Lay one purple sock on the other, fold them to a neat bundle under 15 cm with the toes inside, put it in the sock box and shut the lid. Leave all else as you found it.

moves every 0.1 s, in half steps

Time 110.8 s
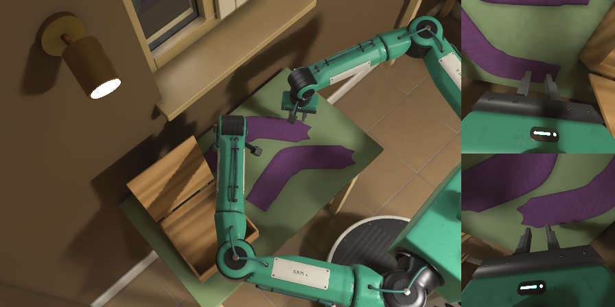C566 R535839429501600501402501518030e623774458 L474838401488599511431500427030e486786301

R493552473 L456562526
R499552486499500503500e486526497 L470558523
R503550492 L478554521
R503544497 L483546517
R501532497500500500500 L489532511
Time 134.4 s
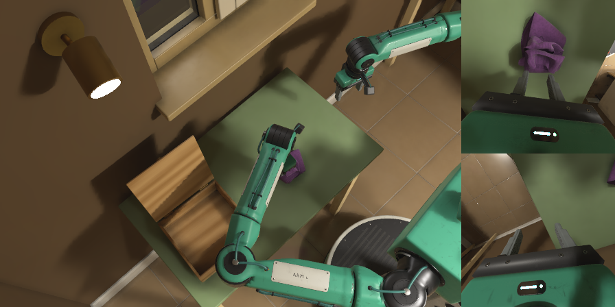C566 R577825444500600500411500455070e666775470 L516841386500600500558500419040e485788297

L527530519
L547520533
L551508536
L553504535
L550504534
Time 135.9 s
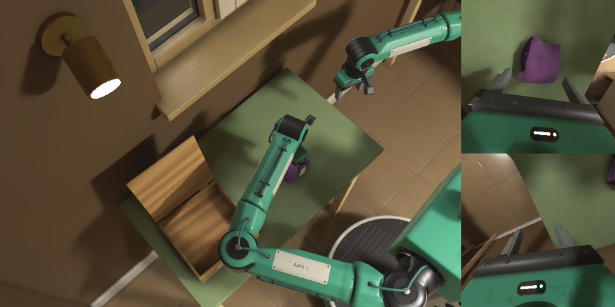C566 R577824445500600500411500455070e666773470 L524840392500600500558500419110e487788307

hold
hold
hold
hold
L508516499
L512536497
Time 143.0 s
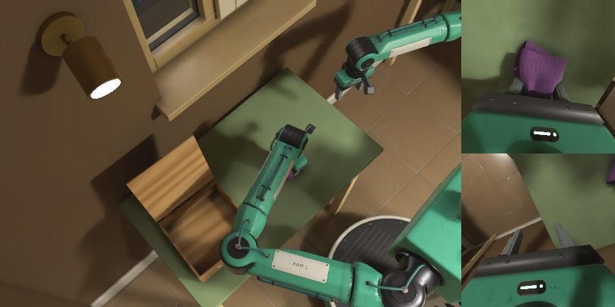C566 R577824445500600500411500455070e666774470 L526854392500600500558500419053e488795307

L499498498500500500490
L499498498500500500490
L501498497500500500490
L501498497500500500490
L501498497500500500490
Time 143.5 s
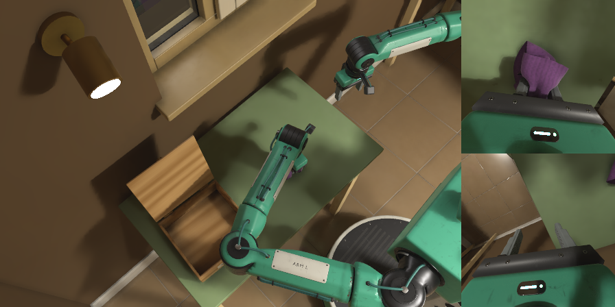C566 R577824445500600500411500455070e666774470 L526854392500600500558500419026e487795307

hold
hold
hold
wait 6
L493480494
L486456486
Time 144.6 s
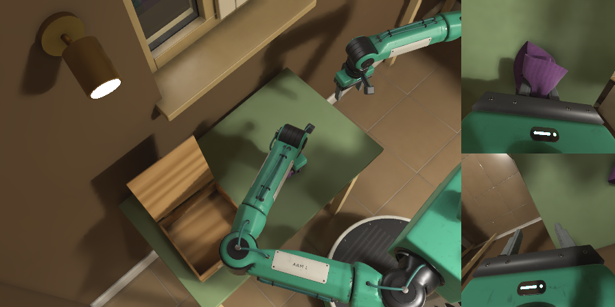C566 R577825445500600500411500455070e666774470 L525852391500600500558500419025e487794307

L477426479
L470410473
L471420475
L485458484
hold
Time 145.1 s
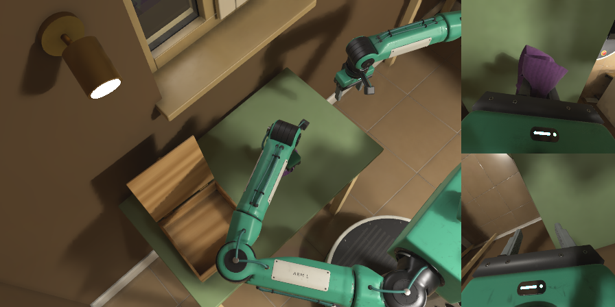C566 R577824444500600500411500455070e666774470 L519836386500600500558500419025e486786300

hold
hold
L501498497
hold
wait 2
L489482487
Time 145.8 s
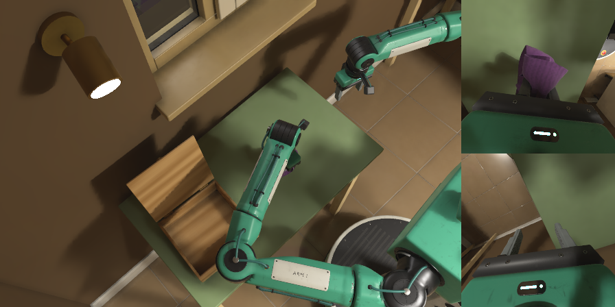C566 R577824445500600500411500455070e666774470 L519836386500600500558500419025e486786300

L473464474
L451450459
L437450445
L425460435
L418478429500498500500
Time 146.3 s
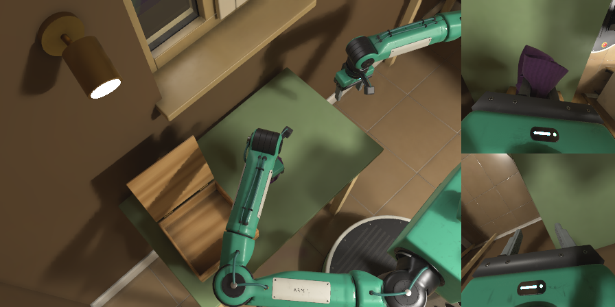C566 R577824445500600500411500455070e666774470 L506825376500600500558500419025e484783286

L415492428e500502418
L415498426e503502421
L415498426501498502500e506504424
L415500426e508508434
L415500428498498501500e510506438
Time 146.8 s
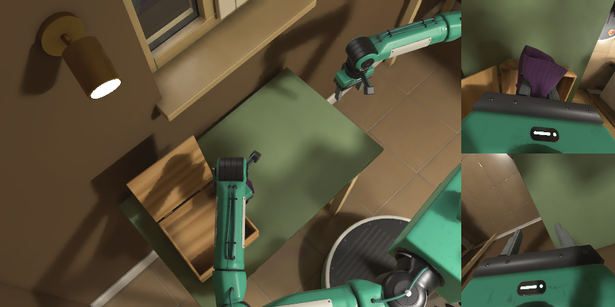C566 R577824444500600500411500455070e666774470 L481825355500600500560500420025e485784265

L416502430
L419500431500498500500
L425500435
L440498446
L457498463
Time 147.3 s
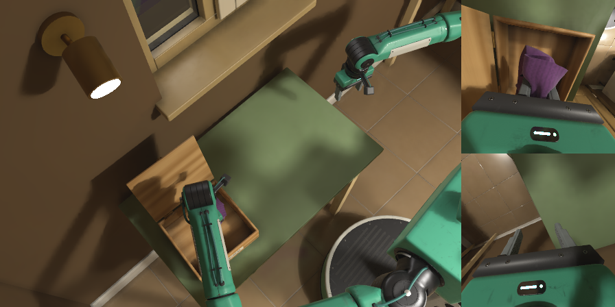C566 R577824444500600500411500455070e666774470 L461826339501600500560500420025e488786252

L479498480499498503500
hold
hold
hold
hold
hold
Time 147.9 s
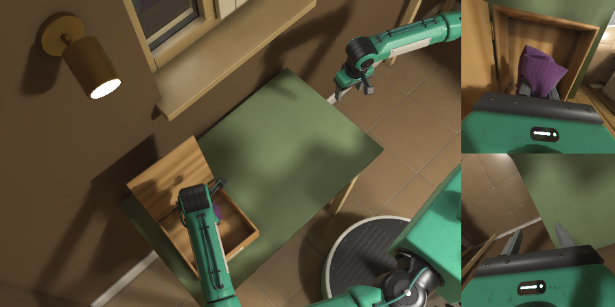C566 R577824444500600500411500455070e666774470 L459826337500600500561500421025e488786250

L503496503
hold
hold
hold
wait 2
L504516494
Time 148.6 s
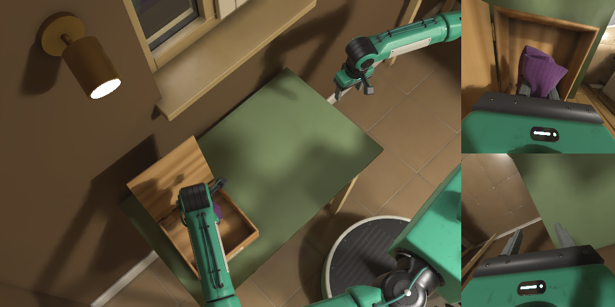C566 R577824444500600500411500455070e666774470 L460826338500600500561500421025e488786251

L506540489500498500500
L506562489e504516488
L504572494502498499500e502518493
L504578499e501520497
L502578499
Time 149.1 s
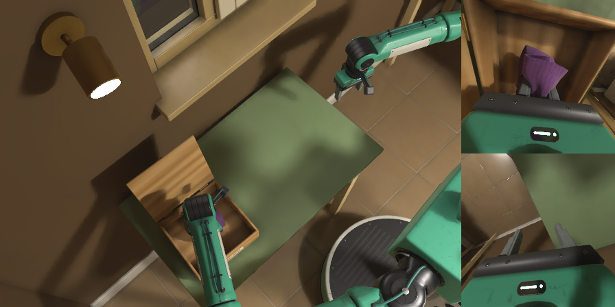C566 R577824444500600500411500455070e666774470 L460844336500600500562500422025e489790248

L502564499
L502544499500500500535
L503522501
L504506499500500500540
L502496499500500500536
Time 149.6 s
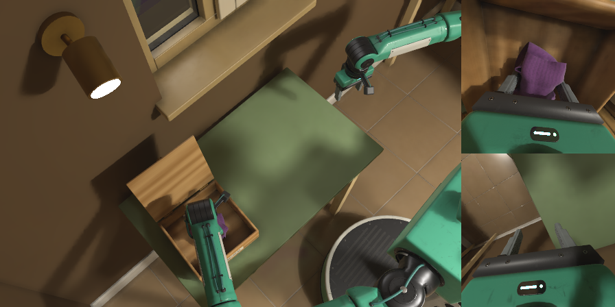C566 R577824444500600500411500455070e666774470 L460852336500600500562500422088e489794248

L502494499500500500533
L503494501
L503490501
L502470499
L502446499
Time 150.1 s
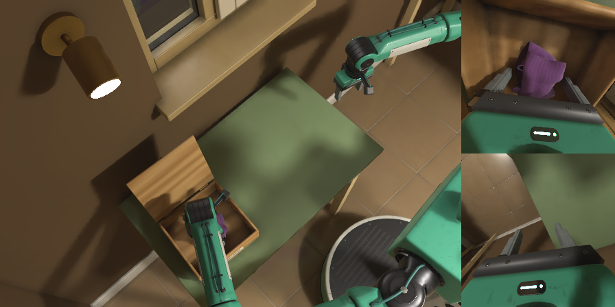C566 R577824444500600500411500455070e666774470 L460848336500600500562500422110e489793248

L502420499
L502406499e498470507
L502414499
L502436499
L502466499
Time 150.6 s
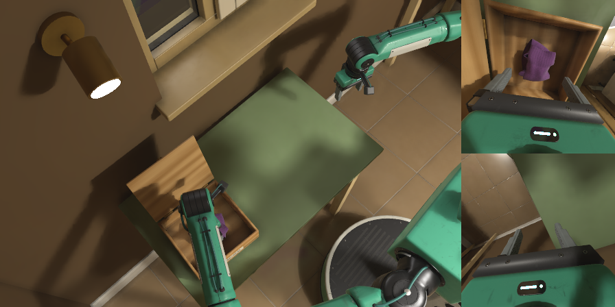C566 R577824444500600500411500455070e666774470 L460829336500600500562500422110e489787248

hold
L502498499
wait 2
L504504500501500502460
L504510500499500503460
L504520500499500503460
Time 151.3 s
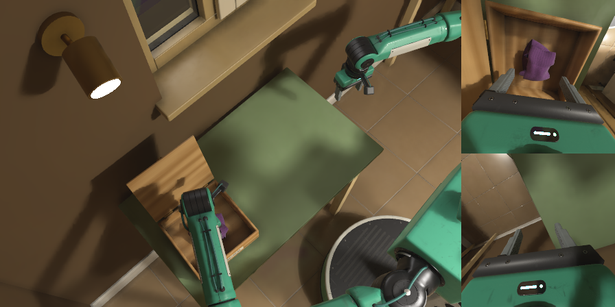C566 R577824444500600500411500455070e666774470 L460830336500600500562500422087e489787248

L504528500500500500460
L506536500500498500460
L506542500500500500477
L504544500
L503542501
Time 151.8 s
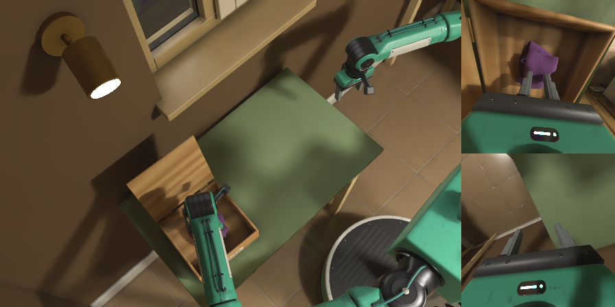C566 R577824444500600500411500455070e666774470 L461838336499600500562500422025e489790248

L502536499
L502530499500498500517
L505518502
L509508505500500500527
L511502506
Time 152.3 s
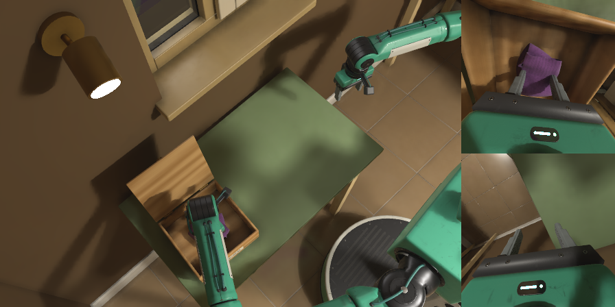C566 R577824444500600500411500455070e666774470 L462847337500600499563500422058e489793248

L510496504
L505478502e497488503
L503454501503500501512
L498426501
L494408502503500501500
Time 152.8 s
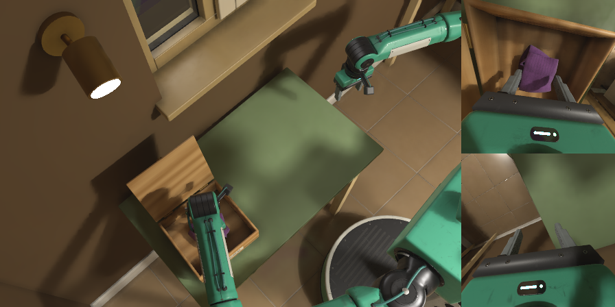C566 R577824444500600500411500455070e666774470 L462838338499600501563501422070e489790248

L481402506504500505500
L467402509507500508500
L457404511510500509500e497466519
L452404510512500508500
L451402511513500510500
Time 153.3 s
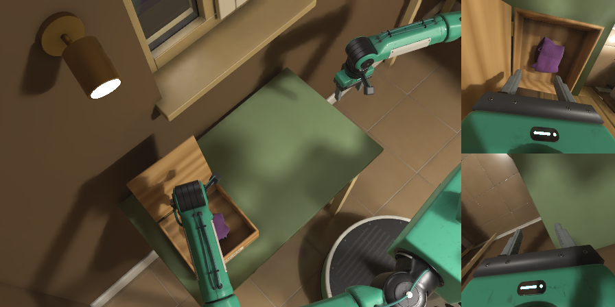C566 R577825444500600500411500455070e666775470 L455816340494600507562509422070e488782251

L453402512511500511500
L453404512511500511500
L452404515511500511500
L449412523510500509500
L447420534510500509500e493460559
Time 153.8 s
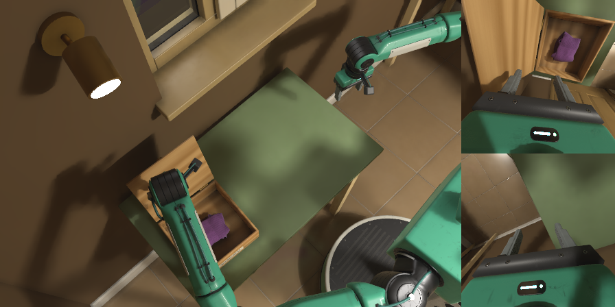C566 R577824444500600500411500455070e666775469 L440789344486597518561523424070e487775260

L445440550e494460576
L448460559e495466590
L457478554e497476585
L471486540
L486492519
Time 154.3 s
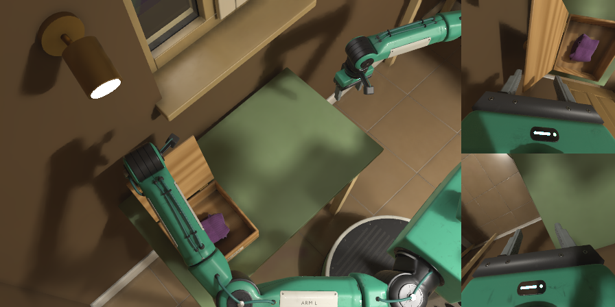C566 R577825445500600500411500455070e666774470 L428779357484597520560525424070e487767278

hold
hold
hold
hold
hold
L498508507
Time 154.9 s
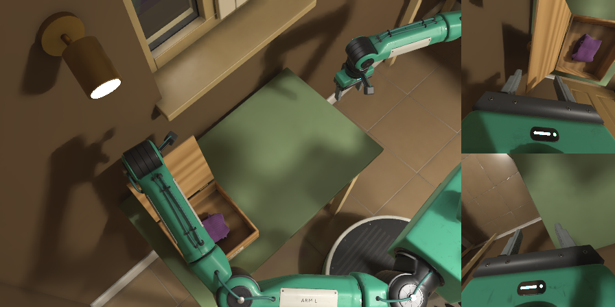C566 R577824445500600500411500455070e666774470 L427779358484597520560526425070e487766279

L494520513
L493532516500502500500
L496536510
L498534505
L499528503
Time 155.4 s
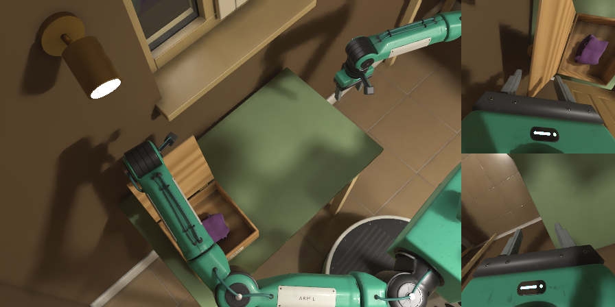C566 R577824445500600500411500455070e666774470 L425787361484597520560526424070e486770281

L509510490
L521496477
L529486465
L535486458e503500454
L538488455503500501500e507500441
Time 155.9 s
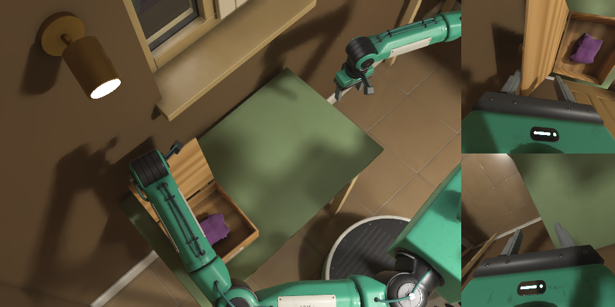C566 R577824444500600500411500455070e666774470 L430787355483597520560526424070e486772272

L542490449506500504500e508508432
L547496445509500507500
L548504442514500509500
L551516439515500511500
L551526439515500511500
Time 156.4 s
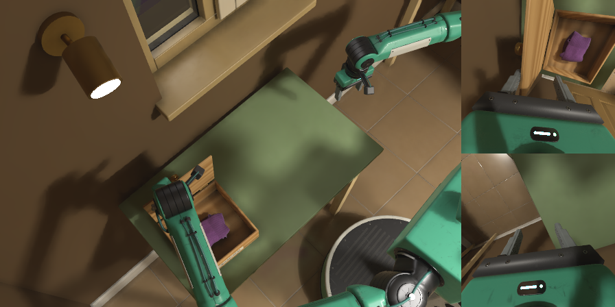C566 R577824444500600500411500455070e666774470 L441788340476593529557538427070e490778248

L549536440513500510500
L546546443512500508500
L544552448511500506500
L543558451509500505500
L540562454509500505500
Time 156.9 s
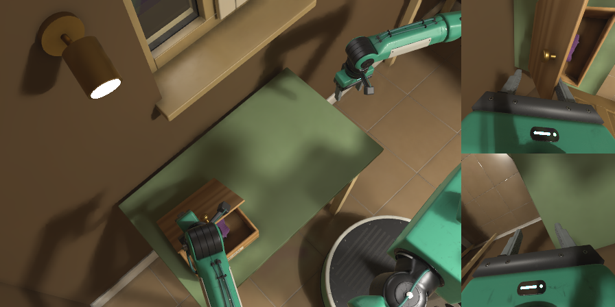C566 R577824444500600500411500455070e666774470 L452800326469587539554550432070e501787224

L537568457509500507500
L533568463509502507500
L528570467509502505500
L523568476506500504500
L518562480503500503500
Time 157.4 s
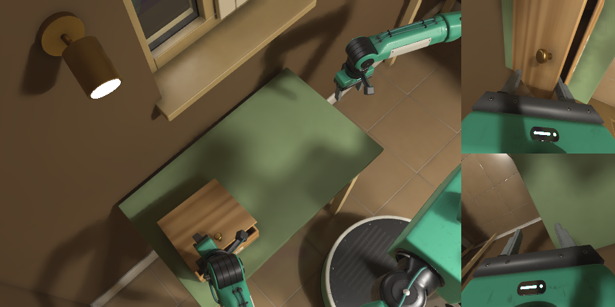C566 R577824444500600500411500455070e666774470 L460819317464582545551558436070e515790207

L516550485503500501500
L514538486503500501500
L513532489
L511526489
L508516493
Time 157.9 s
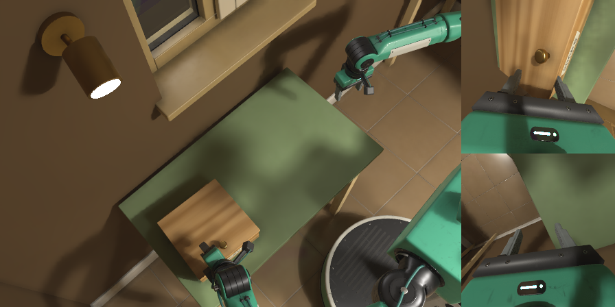C566 R577824444500600500411500455070e666774470 L463830313463581546550559437070e520790203

L503508497
L503504501
L503504501
L503504501
L503504501
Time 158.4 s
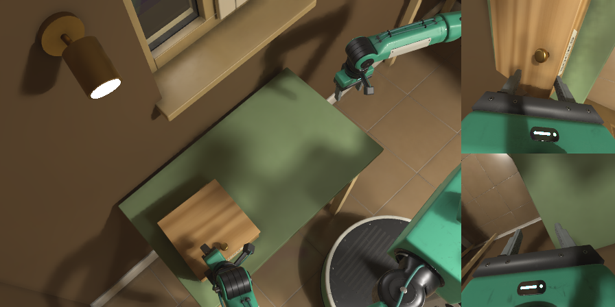C566 R577824444500600500411500455070e666774470 L463832313463581546550559436070e521790202

L503504501
L503504501
L504504499
L507500495
L516490481494500496500
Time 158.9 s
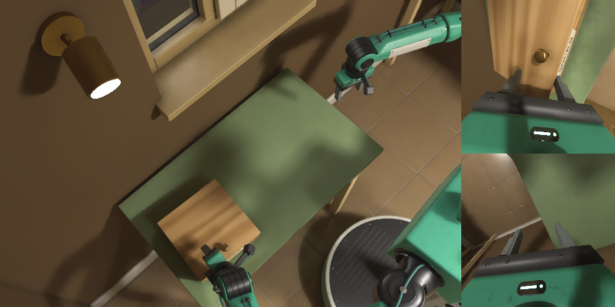C566 R577824444500600500411500455070e666774470 L463834312463581546550559437070e521790202

L528476467487500490500
L530450467481500484500
L524426473475500480500
L517412483471500477500
L513412489472500479500
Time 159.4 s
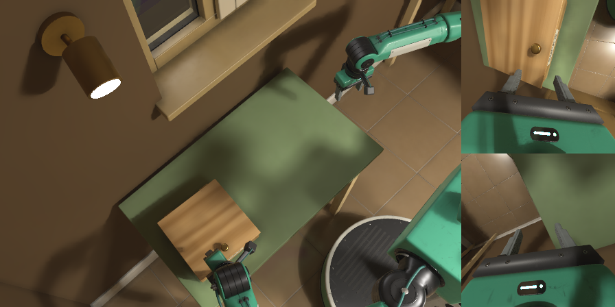C566 R577824444500600500411500455070e666774470 L468822306474591533556542429070e518790205

L510428492476500484500
L508446493482500488500
L505470496
hold
hold
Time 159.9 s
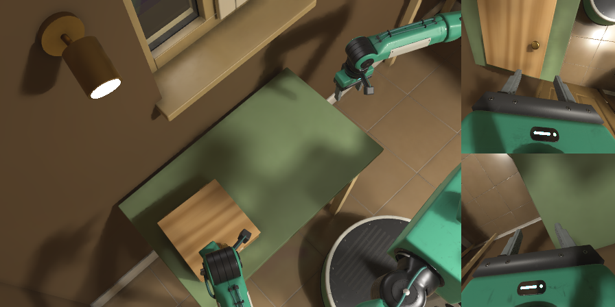C566 R577824444500600500411500455070e666774470 L470809304484597519560525424070e510789212

hold
hold
hold
L503500501
hold
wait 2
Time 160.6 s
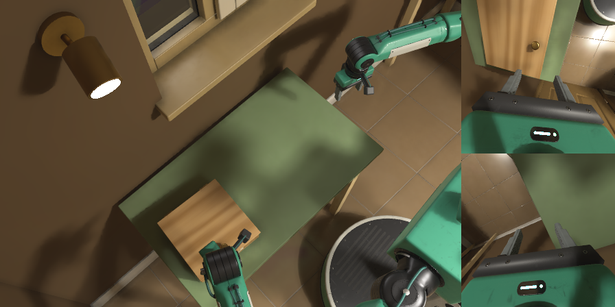C566 R577824444500600500411500455070e666774470 L470809304484597519560525424070e510789213

hold
hold
hold
hold
hold
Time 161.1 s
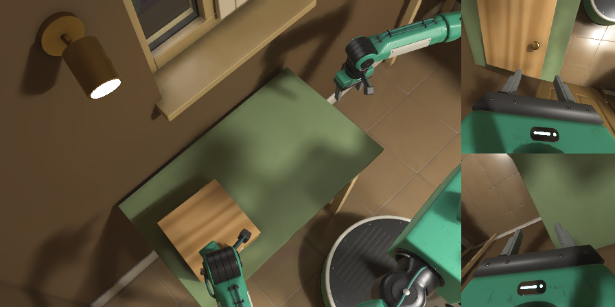C566 R577824444500600500411500455070e666774470 L470809304484597519560525424070e510789213

done
